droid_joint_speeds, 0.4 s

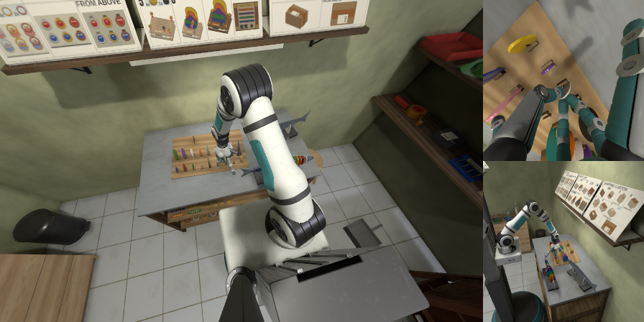R joints -17 44 109 0 26 -70, 529 144 62, 0 0 -100, 5 100 0, 8, tips 0 -12 147, 112 -36 129, 7 10 147, -7 10 147, -111 -36 131. Torso joints 766. Base. Head -14 59. Camera 8 172 897, 50 -12 -86, -24 -97 0

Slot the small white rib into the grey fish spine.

[0.00, -0.01, 0.00, 0.00, 0.01, 0.00, 1.00, 0.000, 0.011, 0.000, 0.000, 0.000, 0.000, -0.007, -0.010, 0.006, 0.005, -0.009, 0.003, 0.000, 0.000, 0.000, 0.000, 0.000, 0.000, 0.000, 0.00, 0.00]
